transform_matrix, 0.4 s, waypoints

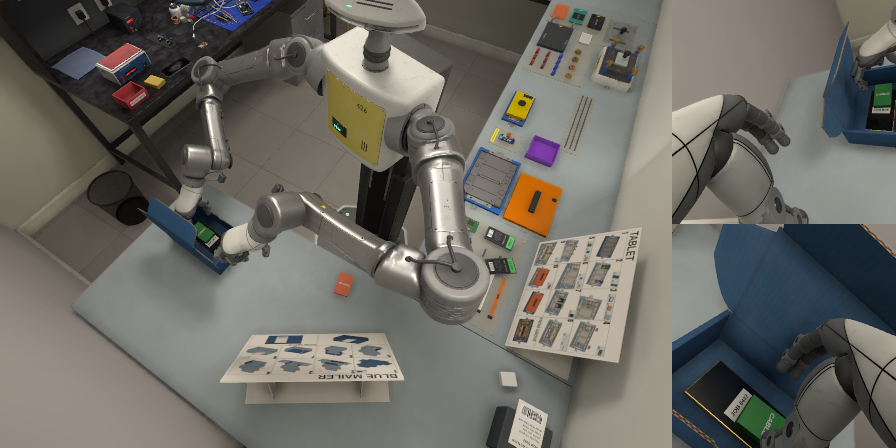R 600 -233 116, 2 1 -100, 94 34 2, 65, tips 12 10 134, 26 91 135, 7 91 135, -11 43 68. L 570 86 332, 0 0 -100, -82 57 0, 71, tips 12 -8 134, 26 -95 135, 7 -95 135, -11 -43 72. Base. Camera 635 484 1092, -33 -36 -87, -74 68 0
right matrix: -0.339 0.940 0.017 0.600 0.941 0.339 0.009 -0.233 0.003 0.019 -1.000 0.116; gripper: 0.065; thumb: 0.012 0.010 0.134; index: 0.026 0.091 0.135; middle: 0.007 0.091 0.135; ring: -0.011 0.043 0.068
left matrix: -0.568 -0.823 0.002 0.570 -0.823 0.568 -0.003 0.086 0.001 -0.004 -1.000 0.332; gripper: 0.071; thumb: 0.012 -0.008 0.134; index: 0.026 -0.095 0.135; middle: 0.007 -0.095 0.135; ring: -0.011 -0.043 0.072
base: 0.000 0.000 0.000

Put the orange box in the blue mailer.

right matrix: -0.718 0.697 0.001 0.550 0.697 0.717 0.009 -0.122 0.005 0.007 -1.000 0.142; thumb: 0.012 0.009 0.133; middle: 0.007 0.092 0.135; ring: -0.011 0.043 0.071
left matrix: -0.568 -0.823 0.002 0.571 -0.823 0.568 -0.004 0.087 0.002 -0.004 -1.000 0.331; thumb: 0.011 -0.008 0.134; index: 0.026 -0.094 0.135; middle: 0.007 -0.094 0.135
